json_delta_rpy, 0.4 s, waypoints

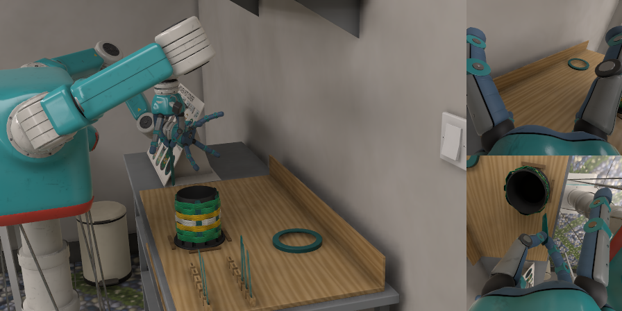R 335 -78 1085, 1 1 -100, -72 69 0, 0, tips 0 -3 123, 86 0 117, 0 7 123, -80 0 120. L 511 141 1012, 70 -70 -14, -43 -57 70, 126, tips 0 94 109, 92 0 111, 0 -94 110, -95 0 109. Base. Camera -1 -1533 1492, 31 91 -29, 94 -34 -4

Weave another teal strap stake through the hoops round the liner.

{"right": {"position": {"x": 7.2, "y": -7.3, "z": -8.6}, "rotation": {"roll": -0.4, "pitch": -0.2, "yaw": -1.0}, "thumb": {"thumb_x": 0.0, "thumb_y": 7.3, "thumb_z": -3.4}, "index": {"index_x": 0.0, "index_y": 0.0, "index_z": 0.2}, "middle": {"middle_x": 0.0, "middle_y": -9.5, "middle_z": -5.5}, "ring": {"ring_x": 0.1, "ring_y": 0.0, "ring_z": 0.1}}, "left": {"position": {"x": -0.2, "y": 0.0, "z": 0.0}, "thumb": {"thumb_x": 0.0, "thumb_y": -0.5, "thumb_z": 0.1}, "index": {"index_x": 1.6, "index_y": 0.0, "index_z": -1.3}, "middle": {"middle_x": 0.0, "middle_y": -0.3, "middle_z": -0.3}, "ring": {"ring_x": 0.6, "ring_y": 0.0, "ring_z": 0.1}}}
